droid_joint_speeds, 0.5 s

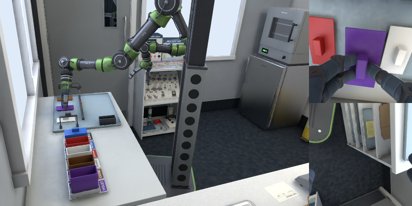R joints -12 -41 135 0 -112 -9, 225 -175 128, 35 18 -92, 87 31 39, 126, tips 0 -75 146, 12 74 147, -12 74 147. L joints -11 30 54 -35 -98 -57, 639 184 75, 15 0 -99, -34 94 -6, 9, tips 0 15 145, 12 -12 147, -12 -12 146. Torso joints 758. Base. Camera 136 1503 746, -2 -90 -43, -100 -1 7

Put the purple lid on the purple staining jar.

[0.00, 0.00, 0.00, 0.00, 0.00, 0.00, 0.00, 0.000, 0.000, 0.000, 0.000, 0.000, 0.000, 0.000, 0.000, 0.000, 0.37, -0.32, 0.86, -0.11, -0.22, -0.63, 1.00, 0.000, 0.000, 0.000, 0.000, 0.000, 0.000, 0.000, 0.000, 0.000, 0.000, 0.000, 0.000, 0.000]
